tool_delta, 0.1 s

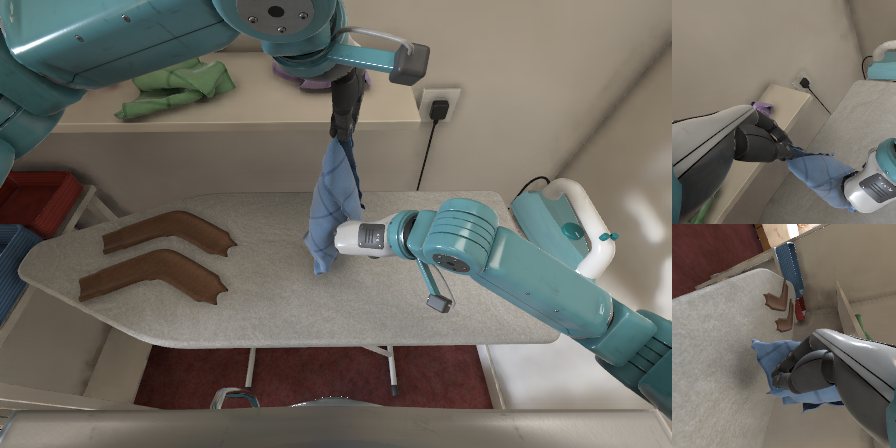R 36 452 284, 0 85 52, -99 -5 9, 0, tips 16 45 124, 22 51 126, 6 45 125. L 7 239 311, 0 100 0, -26 0 -96, 0, tips 18 -51 123, 21 -65 125, 4 -54 125. Base. Head 0 54. Camera 1456, 0 81 58, 100 0 0

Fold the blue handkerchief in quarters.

R500499501500500497502t500488499i500512501m499518501 L500500500t502473485i499517494m501510495
